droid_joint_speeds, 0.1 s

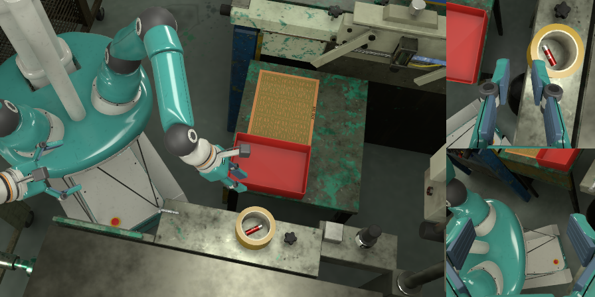R joints -4 6 98 37 84 110, 387 -85 1206, -12 83 -54, 90 -14 -42, 96. L joints -17 28 83 122 -67 90, 602 246 1104, 41 45 -80, 80 -60 7, 25. Torso joints 527. Camera 918 -44 2180, -35 26 -90, 55 83 2

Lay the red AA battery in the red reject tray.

[0.00, 0.00, 0.00, 0.00, 0.00, 0.00, 0.00, 0.02, 0.76, -1.23, 0.35, -0.70, -0.04, 0.74, 0.000]
